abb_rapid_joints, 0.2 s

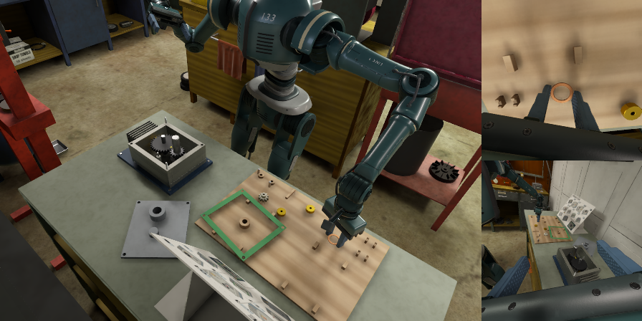R joints -1 43 34 135 -59 82 -57, 307 -213 347, 26 93 -25, 90 -14 41, 110. L joints 58 92 -90 89 -88 58 -16, 311 579 21, 0 0 -100, -20 -98 0, 35. Torso joints 474. Base. Camera 869 782 800, -49 -54 -69, -76 65 3
T_ROB_R: MoveAbsJ [-0.9,43.2,34.4,135.1,-59.1,82.2,-56.7], vmax, fine, tool0;
T_ROB_R: g_MoveTo 110.0;
T_ROB_L: MoveAbsJ [58.2,92.3,-89.8,88.6,-87.7,58.4,-15.7], vmax, fine, tool0;
T_ROB_L: g_MoveTo 34.9;
Set_torso [474.1];
Set_base [0.0,0.0,0.0];

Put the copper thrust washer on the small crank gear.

T_ROB_R: MoveAbsJ [-1.0,43.2,34.4,135.1,-59.1,82.2,-56.7], vmax, fine, tool0;
T_ROB_L: MoveAbsJ [58.7,93.0,-89.2,89.4,-87.8,59.5,-15.6], vmax, fine, tool0;
T_ROB_L: g_MoveTo 32.3;
